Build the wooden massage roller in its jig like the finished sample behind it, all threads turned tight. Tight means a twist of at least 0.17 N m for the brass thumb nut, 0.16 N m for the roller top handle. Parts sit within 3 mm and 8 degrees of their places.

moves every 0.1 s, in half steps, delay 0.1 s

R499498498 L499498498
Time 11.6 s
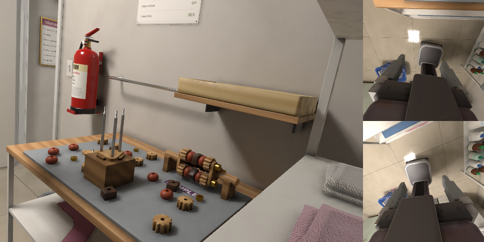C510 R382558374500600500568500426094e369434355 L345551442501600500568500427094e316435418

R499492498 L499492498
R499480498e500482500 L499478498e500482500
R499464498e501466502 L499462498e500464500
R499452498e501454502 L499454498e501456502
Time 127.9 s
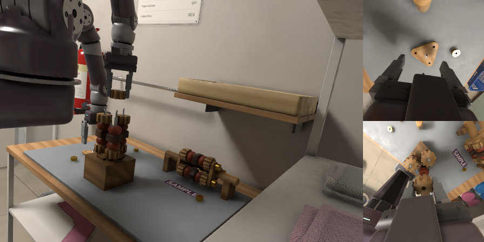C510 R452525444500600500596500527046e448417395 L421583502500600500432501427094e404465473

R505542482 L501542497
R502548489 L499542498
R501548494 L499538498
R501540497 L499528498
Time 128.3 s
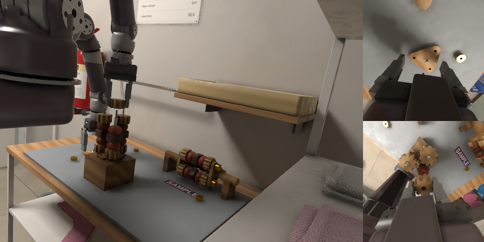C510 R453534441500600500596500526046e449421400 L421592502500600500432500427094e405473474

R499530496 L499520496
R499520496 L501508497
R501514497
hold
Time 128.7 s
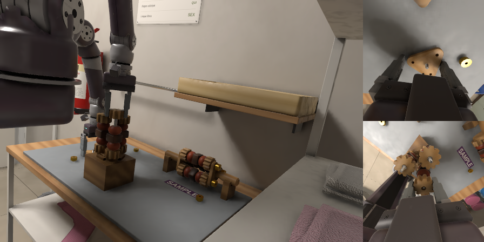C510 R453540441500600500596500526046e449424403 L421596502500600500432501427094e405476475

hold
hold
R499510498
R501520497
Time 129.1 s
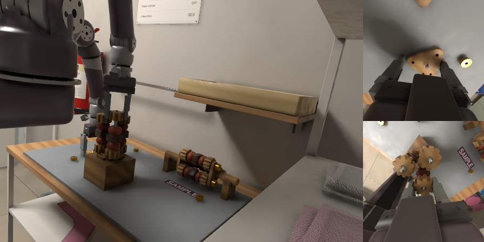C510 R453542441500600500596500526046e449425404 L421596502501600501432501427094e405476475

R501524497
R501520497
hold
R499502496
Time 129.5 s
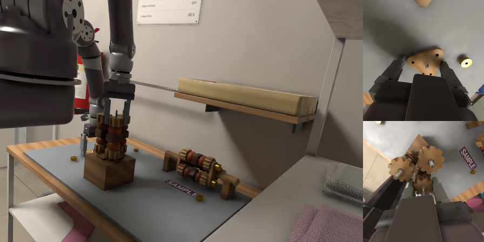C510 R454546441500600500596500526046e450428406 L421596502500600500432501427094e405476475

hold
hold
R499498498501500502510 L501498497500500500480
R499498498501500502508
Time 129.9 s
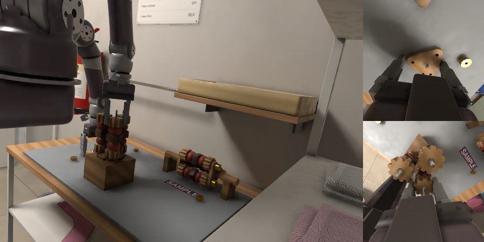C510 R453546441500600500596500526056e450428406 L421596502501600500432501427089e405476475

R501498497500500500500
hold
R501496497 L499496498
R501486497 L499484498500500500494
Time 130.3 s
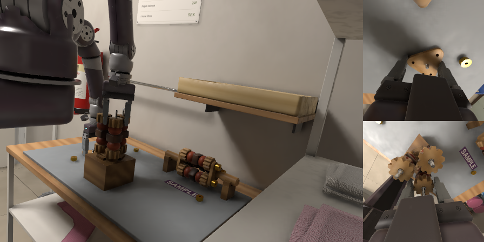C510 R453546441500600500596500527054e450427406 L421595502501600500432501427078e405476475

R501468497 L501464497
R502440496500502500500 L502432496
R507418496501504502500 L503402493500498500500
R526420492503508501500 L507378486
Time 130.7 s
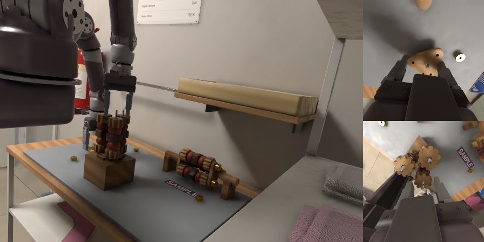C510 R454535441500600500597500525054e449421399 L421583502501600501432501426078e404464473

R547438491503510501500 L513366477498496501500
R577478490503512501500 L521364470498496501500
R599514490503516501500 L529368460
R610546490504520499500 L539374446498496501500
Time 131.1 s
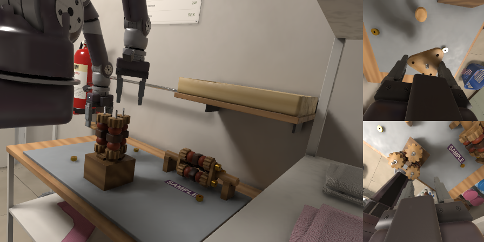C510 R468529440499600503599501516054e456418394 L425556496501600501434502425078e403441462

R609566488504522499500 L547386433
R607578487506524498500 L554398419498496501500
R604582487506524498500 L561412407498496501500
R600584489508524497500e581564528 L568430400497496499500e506474458
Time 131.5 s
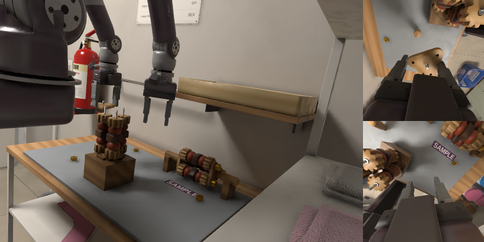C510 R491544438499600506600501500054e472428400 L436535480501600502436502423078e403426446

R598590488508526497500 L573446392497496499500
R597594491507526496500 L576464390
R594594491505524497500 L572478391
R590592491505520497500 L564490405497498499500
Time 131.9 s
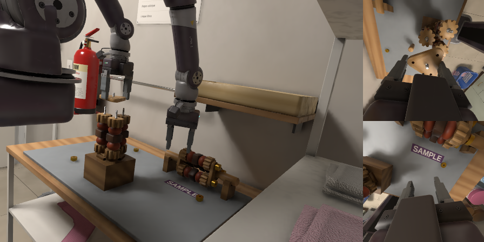C510 R511563436500599510598501483054e488445403 L451527458500600501438501422078e407421432

R583588491507518496500 L550498424
R571576492505514497500 L533502448
R555560493503510498500 L520500468
R536540496502506496500 L509500485
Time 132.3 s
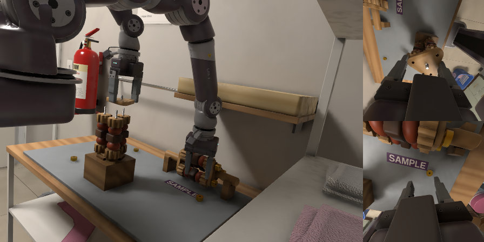C510 R526579435502599513596502473054e499462402 L459527446500600500438500421078e411422427

R521526498
R507512500501502497500
hold
hold
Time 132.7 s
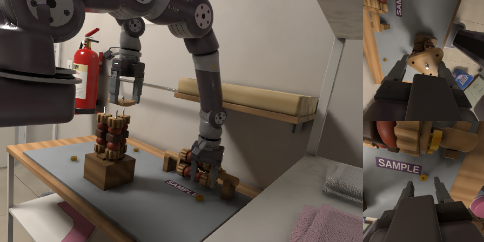C510 R529583434504599513596500471054e500466402 L460527446501600500438500421078e412423427

hold
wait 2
R496498501 L496498501
hold
hold
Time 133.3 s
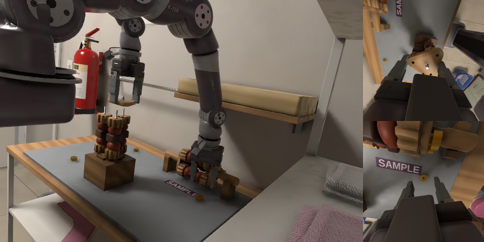C510 R529583435504599513596500471054e500465402 L460527446501600500438500421078e412422427

hold
hold
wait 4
R497504499500500500488 L487500506e491506501
R497512499 L477502513
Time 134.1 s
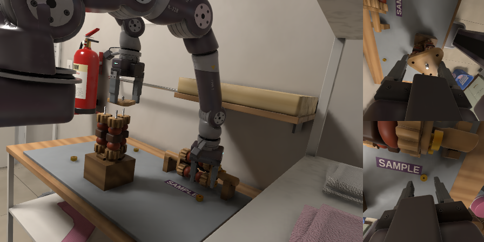C510 R529584435504599513596500471046e500466402 L459527446501600500438500421078e411423427

R497522499 L468504521
R498530501 L466506525
R498536501 L473518518
R497534499 L487524506
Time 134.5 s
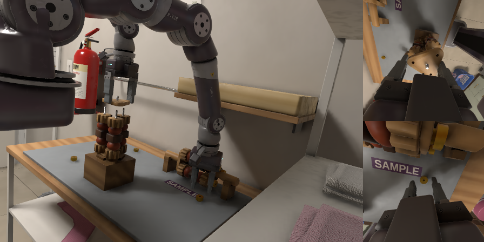C510 R529590435504599513596500471042e501472403 L453529451501600500438500421078e408423429

R497530499 L496524501
R499526498 L499518498
R499520498
R497512499
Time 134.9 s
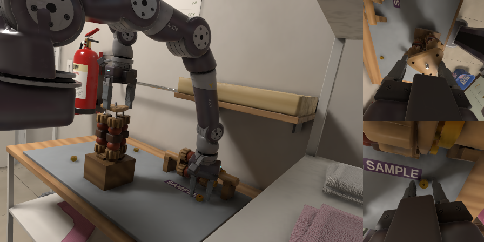C510 R529596435503599513596500471042e501478403 L453534451501600500438500421078e410425430

hold
R497500499 L497500499
L497500499
hold
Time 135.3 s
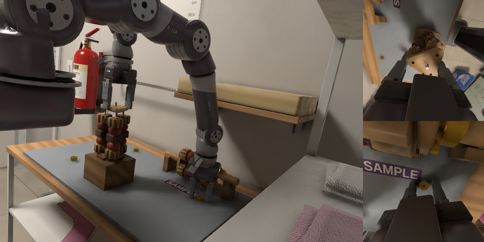C510 R529597435504599513596500471042e501478403 L453534451501600500438500421078e410425430

hold
L497506499
L497516499
L497520499
L497518499
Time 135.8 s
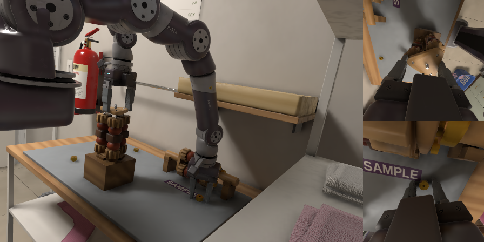C510 R529597435504599513596500471042e501478403 L453537451501600500438500421078e412427431

hold
hold
hold
hold
R497498499500500500478 L497500499500500500511
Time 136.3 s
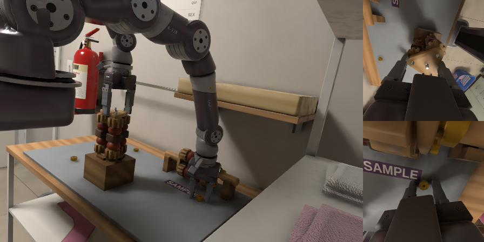C510 R529597435504599513596500471042e501478403 L453538451501600500438500421078e412427431

hold
hold
hold
R499490498 L497490499
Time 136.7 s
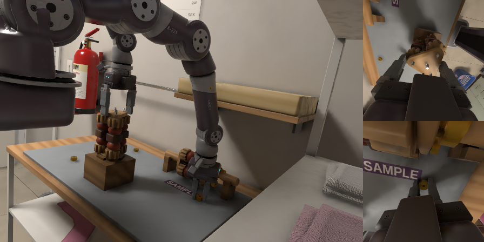C510 R529597435504599513596500471024e501478403 L453538451501600500438500421089e412428431

R499476498500500500495 L497476499
R489458502 L496462501502498499500
R474444508 L489454502502494499500
R451428513 L471456514500486500500
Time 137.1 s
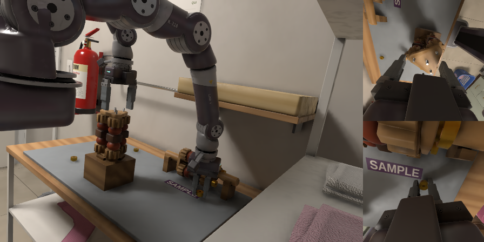C510 R527590435504599514596500471024e500471404 L453532451501600501440501420089e409424430

R428414521 L444466532498474501500
R412406529 L423484546500460500500
R403404530 L408502553500448500500
R400404530499496503500 L405518555500440500500
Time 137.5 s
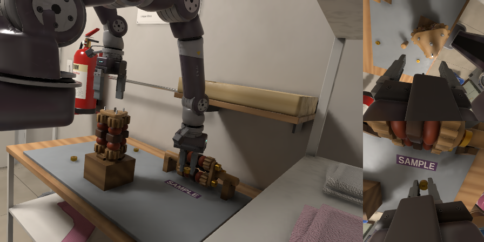C510 R511571441504599513596500471024e488452407 L439528460501600500463501407089e400419432

R398406531499494503500 L408532553501434502500
R399406533501494502500 L418548549501430502500
R399408533500492500500 L426562544501428502500
R397408532498492501500 L434572538501426502500
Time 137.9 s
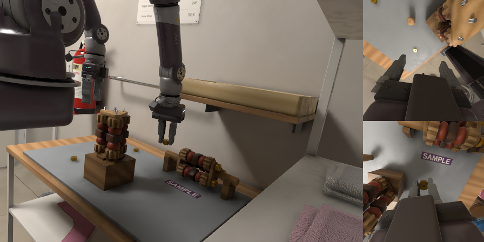C510 R490552447504599514597499475024e471435406 L422537471501600500511500401089e395423441

R397412532499492503500 L443580533501426502500
R397414532499492503500 L450590526501428502500
R398418531499492503500 L459598522503430501500
R409428529499492503500 L469602515503434501500
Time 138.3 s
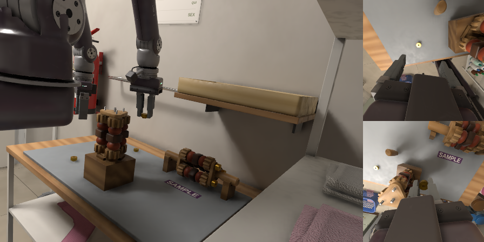C510 R469534454503599514598500481024e456424402 L411555477501600500559499419089e396434454

R422442523499492503500 L476604511503438501500
R441462520 L486598507501448502500
R462484511500496500500 L492584503503462501500
R480496506 L497564499502474499500
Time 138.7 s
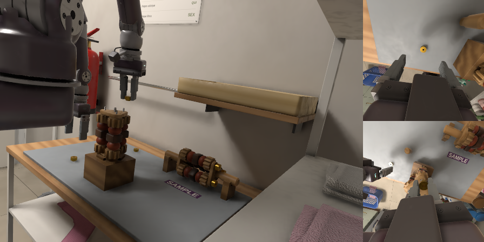C510 R456526459502599514599500485024e449421400 L408576480500600500584500446089e399451464

L498544497502484499500
R498498497 L498524497502490499500
L501508497
L501500497
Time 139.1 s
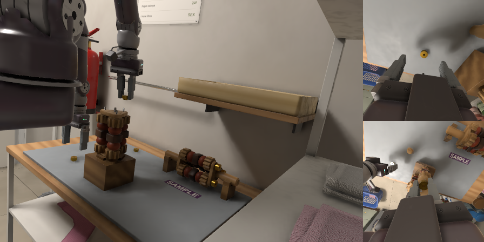C510 R455526459502599514599500485024e449421400 L408582480501600501589500454089e399457466

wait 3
L501498497
R502498496 L502498496
hold
hold
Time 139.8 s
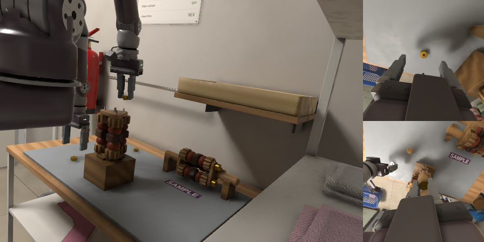C510 R456526459502599514599500485024e449421400 L408582480501600501589500453089e400457466

L502498499
hold
L501498497
hold
